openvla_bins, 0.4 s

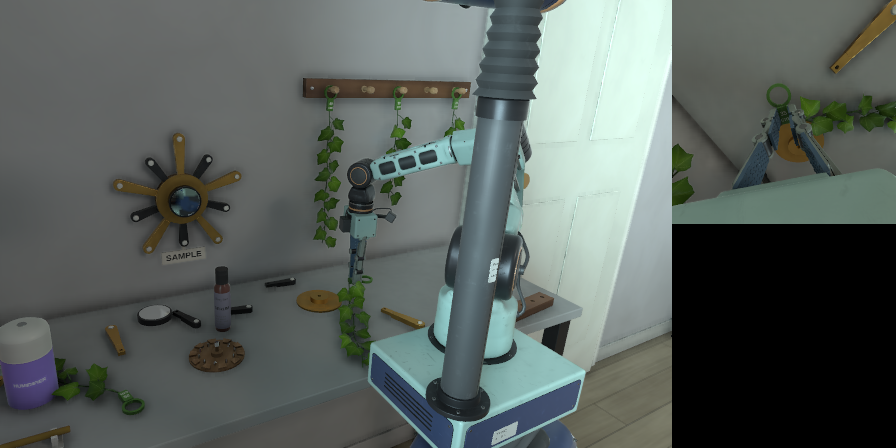R 53 134 1363, -6 93 35, 32 35 -88, 16. Base. Camera 635, 5 -94 -32

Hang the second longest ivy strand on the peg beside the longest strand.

132 83 117 163 87 128 23 128 128 128
